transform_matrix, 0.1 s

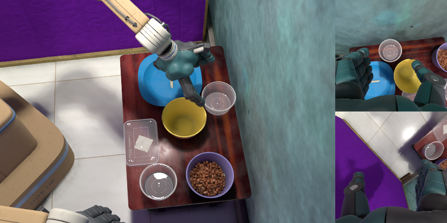R 676 15 589, 0 0 -100, 0 100 0, 156, tips 0 -96 181, 43 93 184, 14 93 184, -14 93 184, -43 93 184. L 538 613 455, 39 31 -86, 62 -78 0, 122, tips 0 76 181, 43 -72 184, 14 -72 184, -14 -72 184, -43 -72 184. Camera 911 43 1582, -30 33 -89, 77 63 -2
right matrix: -1.000 0.001 -0.004 0.676 0.001 1.000 -0.004 0.015 0.004 -0.004 -1.000 0.589; gripper: 0.156; thumb: 0.000 -0.096 0.181; index: 0.043 0.093 0.184; middle: 0.014 0.093 0.184; ring: -0.014 0.093 0.184; little: -0.043 0.093 0.184
left matrix: 0.674 0.624 0.395 0.538 0.540 -0.781 0.313 0.613 0.504 0.002 -0.864 0.455; gripper: 0.122; thumb: 0.000 0.076 0.181; index: 0.043 -0.072 0.184; middle: 0.014 -0.072 0.184; ring: -0.014 -0.072 0.184; little: -0.043 -0.072 0.184

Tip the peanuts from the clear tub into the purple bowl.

done
